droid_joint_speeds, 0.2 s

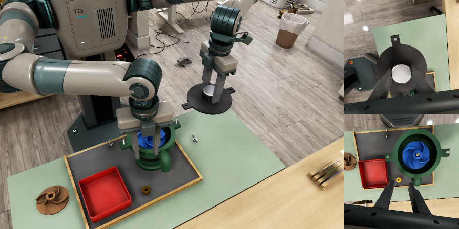R joints 98 13 -87 64 -85 98 -115, 726 -60 187, -1 1 -100, 22 97 0, 42. L joints 112 39 -102 96 -73 90 142, 624 227 214, 0 0 -100, 100 -5 0, 54. Torso joints 585. Base. Camera 1121 -231 781, -59 37 -72, 49 87 5

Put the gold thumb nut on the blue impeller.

[-0.30, 0.01, -0.10, -0.08, -0.19, -0.28, -0.46, 0.67, 0.00, 0.00, 0.00, 0.00, 0.00, 0.00, 0.00, 0.66, 0.000, 0.000, 0.000, 0.00]
